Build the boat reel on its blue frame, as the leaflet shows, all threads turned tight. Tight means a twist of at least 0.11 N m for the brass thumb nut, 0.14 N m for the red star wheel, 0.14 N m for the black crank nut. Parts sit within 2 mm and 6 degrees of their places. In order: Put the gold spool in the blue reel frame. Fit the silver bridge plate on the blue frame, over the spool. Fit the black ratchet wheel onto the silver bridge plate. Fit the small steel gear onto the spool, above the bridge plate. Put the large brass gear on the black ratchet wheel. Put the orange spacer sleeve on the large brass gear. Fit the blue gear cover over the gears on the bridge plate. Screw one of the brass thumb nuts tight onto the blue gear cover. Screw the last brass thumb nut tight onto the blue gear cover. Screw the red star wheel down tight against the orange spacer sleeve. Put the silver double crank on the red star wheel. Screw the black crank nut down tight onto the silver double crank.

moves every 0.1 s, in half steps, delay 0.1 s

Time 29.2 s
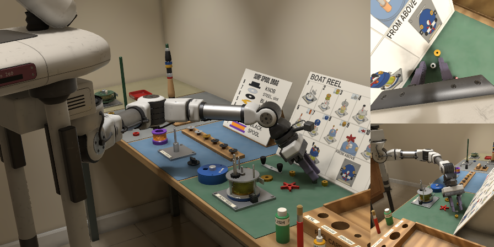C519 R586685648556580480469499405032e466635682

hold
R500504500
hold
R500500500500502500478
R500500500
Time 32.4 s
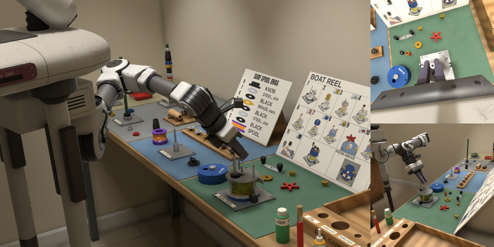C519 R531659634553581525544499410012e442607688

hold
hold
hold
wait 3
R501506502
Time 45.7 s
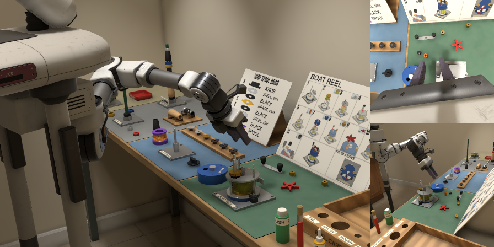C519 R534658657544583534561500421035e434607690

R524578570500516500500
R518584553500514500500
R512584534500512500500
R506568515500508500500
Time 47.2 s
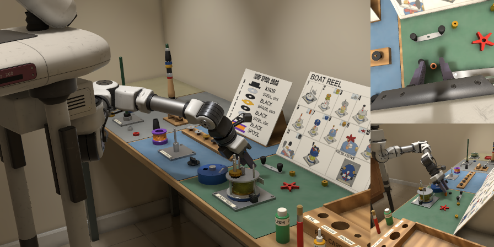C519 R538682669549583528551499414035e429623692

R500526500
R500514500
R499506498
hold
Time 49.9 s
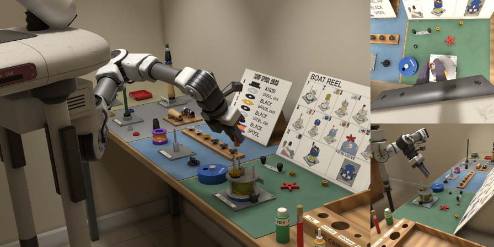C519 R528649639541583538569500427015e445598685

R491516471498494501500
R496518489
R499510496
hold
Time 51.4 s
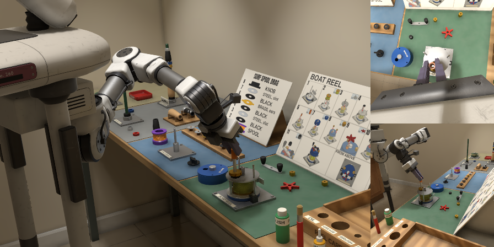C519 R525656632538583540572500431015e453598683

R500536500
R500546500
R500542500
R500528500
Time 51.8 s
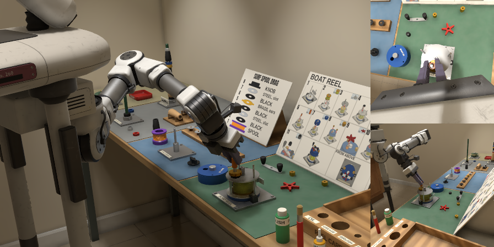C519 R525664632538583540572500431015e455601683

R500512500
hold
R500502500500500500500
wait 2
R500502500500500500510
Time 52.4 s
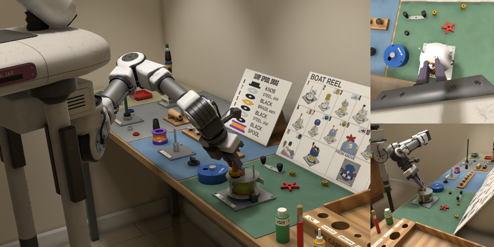C519 R525665632539583540572500431015e455602683

hold
hold
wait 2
R500500500
hold
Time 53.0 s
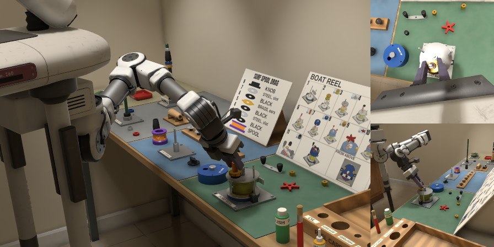C519 R525665632539583540572500431025e455602683

hold
R500478500
R500452500500500500540
R500432500500502500540
R500430504500504500540
R494444517500510500540
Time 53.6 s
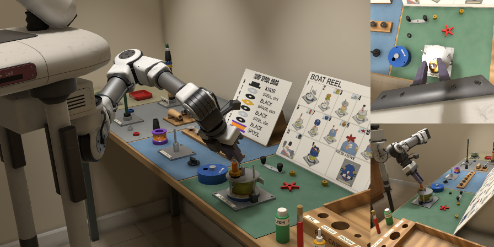C519 R525656631539583540572500430026e452597683

R488464536502516499540
R479488559502524499540
R475506576501530497540
R470522586501536497534
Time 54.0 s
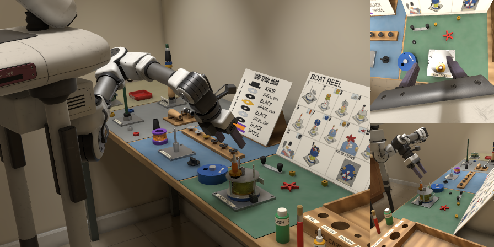C519 R523649638543583536564500423076e440598686

R468534586501538497500
R467544585501538497500
R470552579501538497500
R472562574501538497500
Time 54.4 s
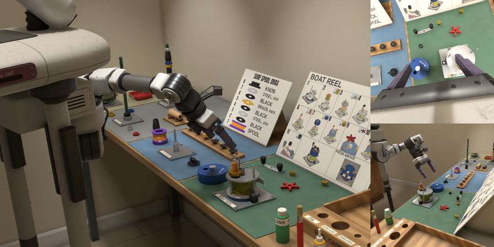C519 R517655655553581524543499410110e411613690

R476570567501538497500
R479578553501536497500
R485580535501534497500
R491568516501524497500
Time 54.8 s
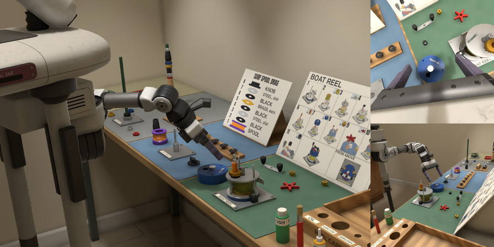C519 R512668668559580510519499402110e391628686

R496552506502512499500
R500528500
hold
R500502500
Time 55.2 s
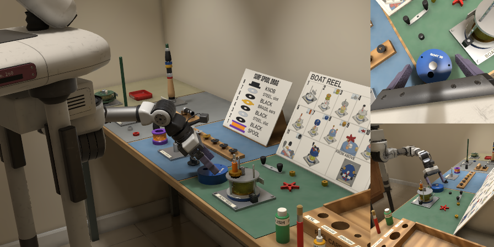C519 R511679670561579504508500400110e387636684

hold
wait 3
R500514500498502501500
R500528500
R500534500
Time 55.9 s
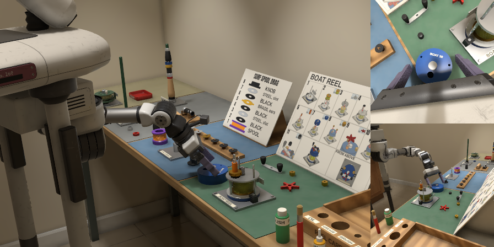C519 R511682670561579503507499400110e387637683

R500526500
R500516500
hold
hold
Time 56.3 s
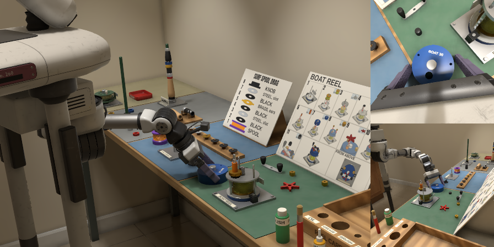C519 R511686670561579503507499400110e387639683

R500500500500500500460
R500498500500500500460
R500500500500500500460
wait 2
R500500500500500500460
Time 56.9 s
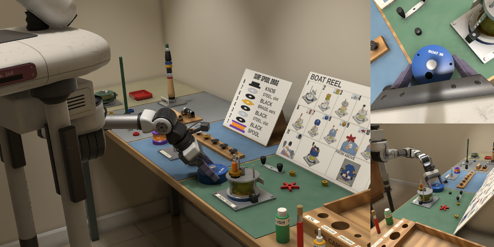C519 R511686670561579503507499400096e387639683

R500500500500500500490
R500500500500500500490
R500500500500500500490
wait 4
R499474498500492500500
R502446495500484500500
R511420483502474499500
R519410472500464500500
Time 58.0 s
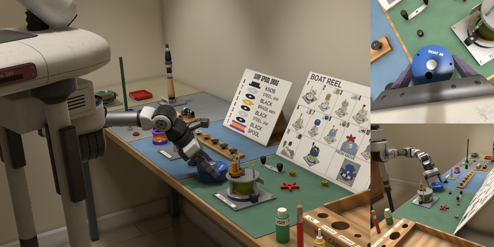C519 R511681670560579506512499401095e387637684

R527406458500458500500
R532410448500458500500
R535418438502458499500
R538424435502458499500
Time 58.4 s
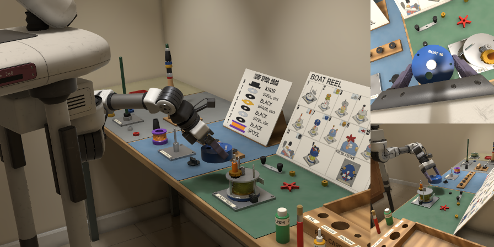C519 R517661661555580524540499409095e409623691

R540432430499456498500
R541438425499458498500e656414483
R540450423500460500500e654418466
R539462426500462500500
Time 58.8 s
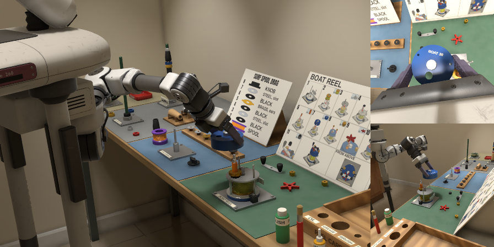C519 R523650649547580537563499422095e432610691

R532488437500466500500
R524512450500474500500
R514534474500484500500
R505544490499490498500
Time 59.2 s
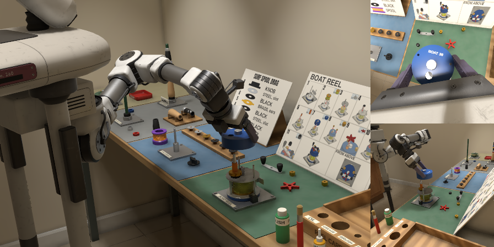C519 R530646636537580548579500439095e457600682

R500548500
R499542498
R499526498
R500510500
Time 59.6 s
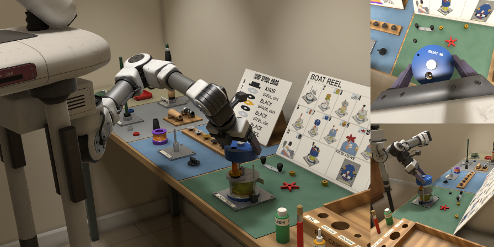C519 R530656634535580549582499442095e461604681

hold
R500500500
hold
hold
hold
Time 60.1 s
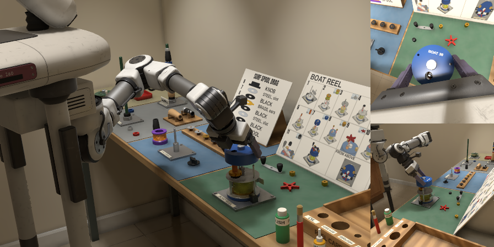C519 R530657634535580549582499442095e461604681

R500510500499500503500
R499518498499502503500
R499528498
R499528498
R500526500
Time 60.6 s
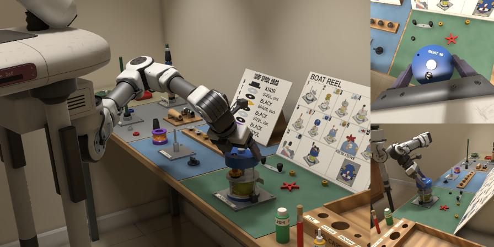C519 R530660634535580548581500441095e462605682

R500520500
R498516501
R498512501
R500506500
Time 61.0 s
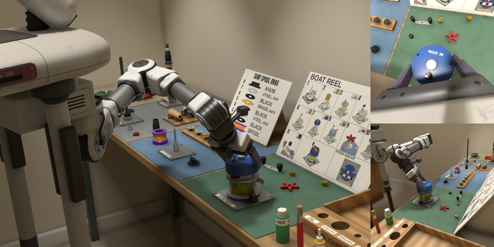C519 R530664634535580548581500441095e462607682

hold
hold
hold
R500508500
R500516500
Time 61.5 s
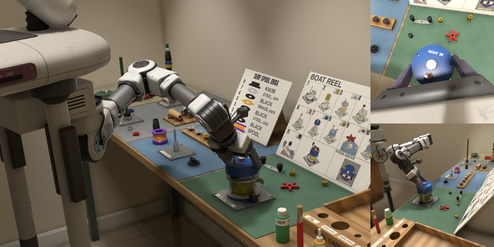C519 R530665634535580548581500441095e463608682

R500520500
R500514500
hold
hold
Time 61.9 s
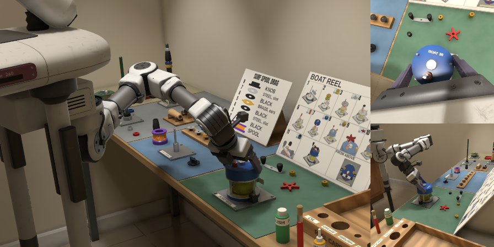C519 R530668634535580548581500442095e463609682

R500502500500500500512
hold
hold
hold
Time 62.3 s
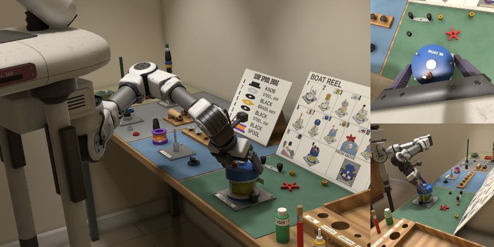C519 R530669634535580548581500441107e463609682

hold
hold
R500472500
R503446501501500502460
R509432501499504503460
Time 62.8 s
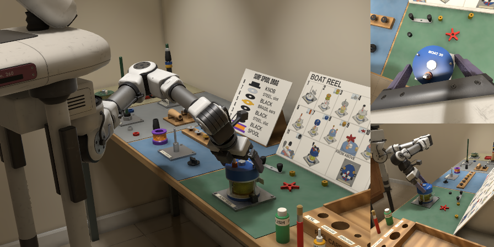C519 R530665634535580548581500441107e463609682

R520444503495508504460
R543472506490516508460
R565500508485524512460
R582522508484530514460
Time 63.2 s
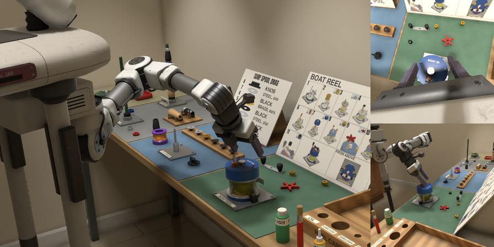C519 R536657635535584542576500435068e461605682

R587530510483532517500
R589534510484532519500
R587536510484534521500
R584538509486534520500
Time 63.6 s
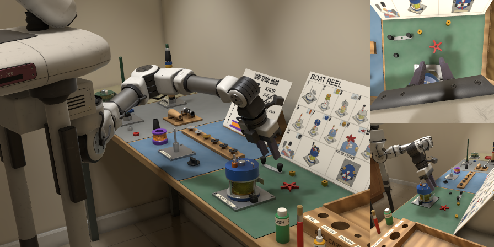C519 R555663637530593522558500419034e468613681

R583540510486534520500
R583540510489534521500
R583540512489534523500
R581542511491534522500
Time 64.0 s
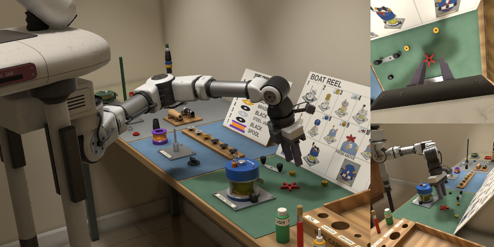C519 R572670639520598508538500407034e480619674

R579546511492534524500
R574546511494532524500
R566546512495530521500
R546546509497522516500
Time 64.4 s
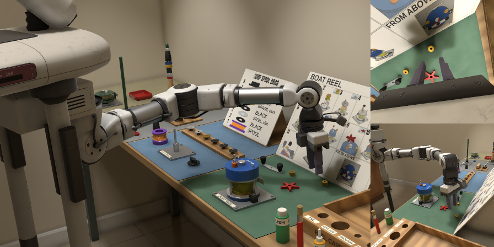C519 R585678641506600500519499402034e492623663

R525540505500514511500
R509526501
R503510501
R500502500500502500500
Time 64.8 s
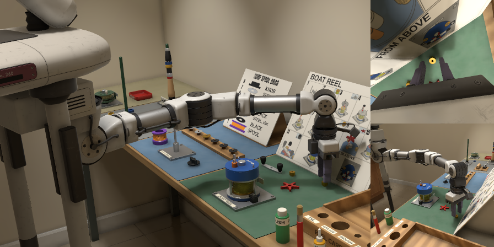C519 R590685642500600499510499401034e501627652

hold
hold
hold
hold
R502510499
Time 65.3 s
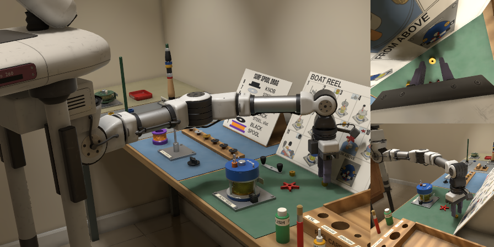C519 R590685642500600499509499400034e501627651

R502518499
R501524497
R500522500
R500514500
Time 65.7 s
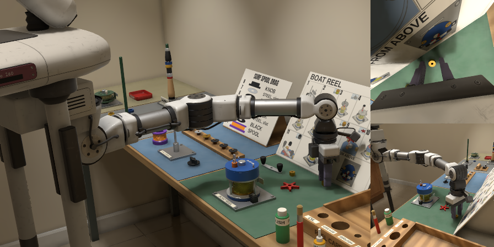C519 R591688642500600499509499400034e501628651

hold
hold
R500500500500500500466
hold
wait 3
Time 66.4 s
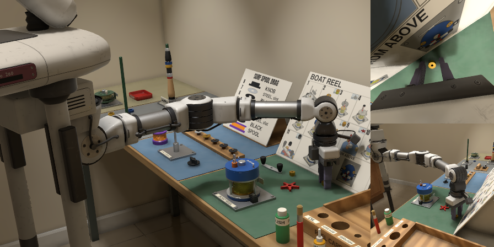C519 R591690642499600499509499400029e501629651

hold
hold
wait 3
R495482498
R488466496502504499500
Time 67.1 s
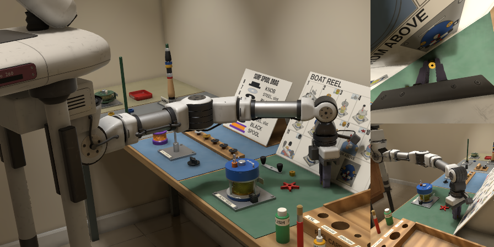C519 R591690642499600499509499400016e501629651

R466450489502508499500
R444448482500512500500
R426442478498514501500e447478564
R416442476498516501500e443482564
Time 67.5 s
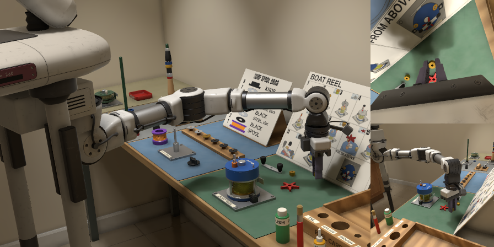C519 R583680639500600500503500400016e496625658

R409444472499516503500e442478558
R406442471499516503500
R406448471499518503500
R406450471498518501500
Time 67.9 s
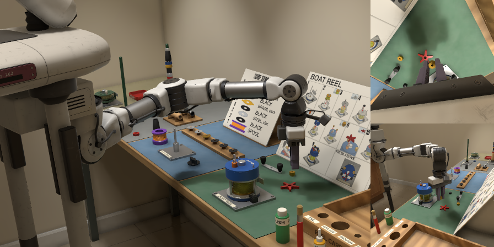C519 R563668633500600500491500400016e482619672

R406452471498516501500
R406456471498516501500
R413464472499516503500
R425478477501512502500
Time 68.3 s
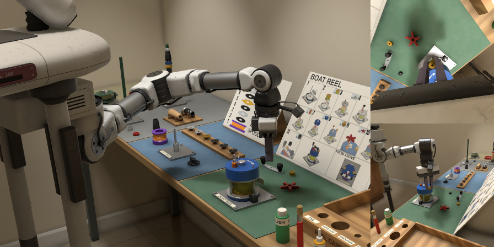C519 R546660629501600499481499402016e473616678

R450496485501508502500
R471512491
R488516496498504501500
hold
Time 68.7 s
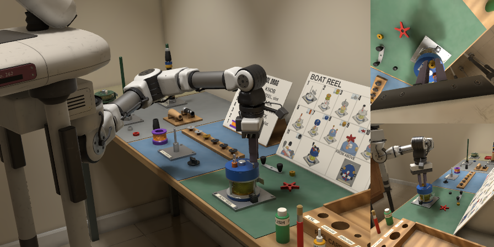C519 R537660626500600500475500403016e467615681

hold
hold
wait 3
R499506498501498502500
R499510498
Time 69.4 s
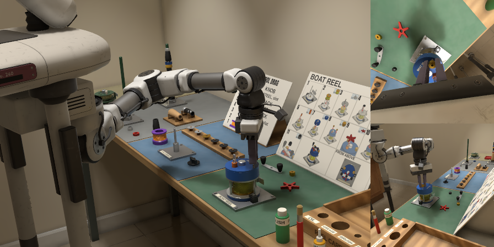C519 R537660626500600499475499403016e467615681

R499514498
R500512500
R500510500
R500510500e501516502
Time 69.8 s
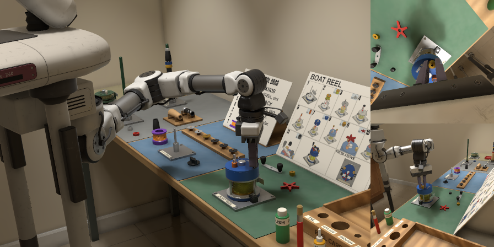C519 R537662625499600500476500403016e467616681

Re501516502
hold
hold
R501502497498542501500
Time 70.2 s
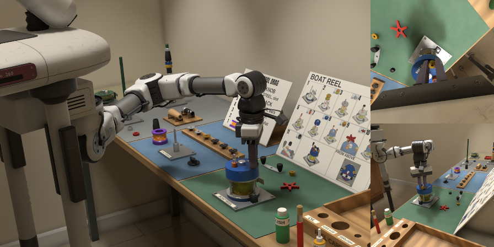C519 R537663626499600500476500403016e468618681

R501502497498586501500
R499502498498610501500e498496501
R499502498498612501500e497482499
R499502498496612501500
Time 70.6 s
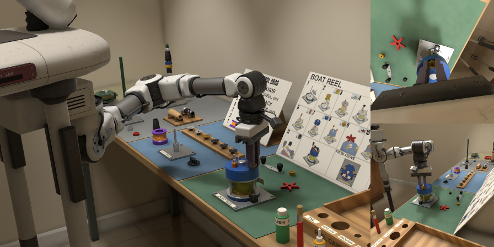C519 R537663626499600500436499423016e468618681

R499502498496612501500
R499502498497612503500
R500502500499612503500
R500502500498612501500e499486498
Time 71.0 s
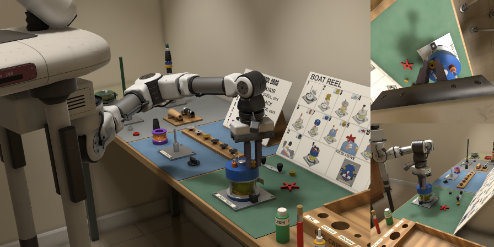C519 R537663626499600500401499489016e468618681

R500502500498610501500
R500502500499610503500
R500502500499612503500
R500502500499612503500
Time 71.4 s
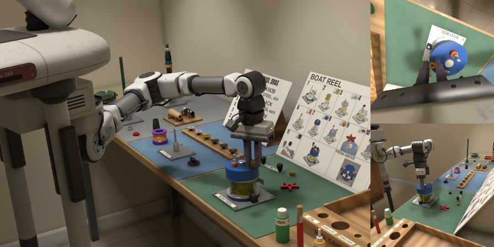C519 R537663626499600500427499568016e467618681

R500502500498612501500e496492501
R500502500498610501500
R500502500498610501500
R500502500499610503500
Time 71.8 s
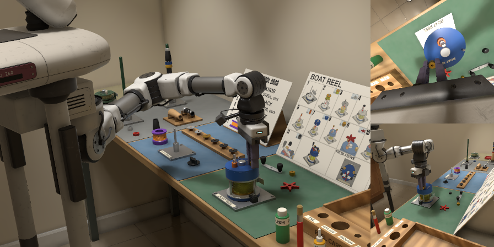C519 R537663626499600500485500599016e467617681

R500502500499604503500
R500502500498570501500
hold
hold
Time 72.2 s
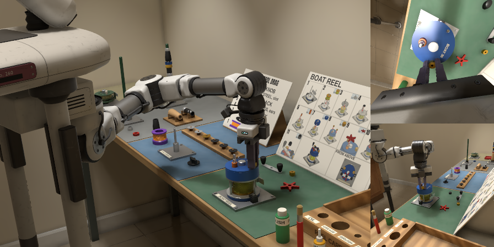C519 R537663626499600500550501586016e468619681

R500502500500500500500
hold
R500502500500500500510
R500502500500498500506
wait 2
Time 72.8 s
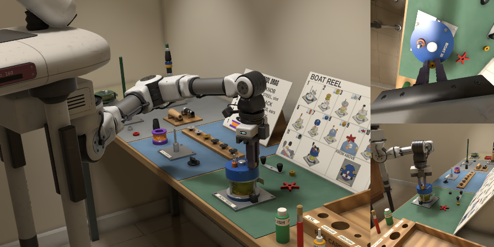C519 R537663626499600500551501586018e468619681

hold
hold
R500498500500474500500
R500500500500432500500
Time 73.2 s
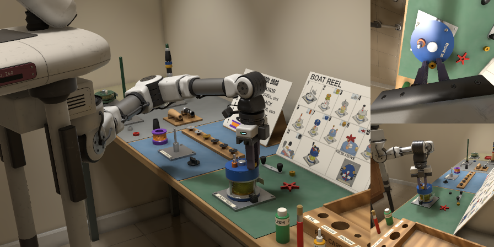C519 R537664626499600500550501587022e468620681

R501500502502396499500
R501500502502382499500
R500498500502380499500
R500500500500380500500
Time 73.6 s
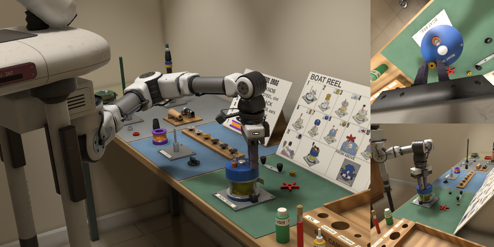C519 R537664626499600500483500599022e467617681

R500500500502380499500
R500500500502380499500
R499498498502380499500
R500500500500380500500
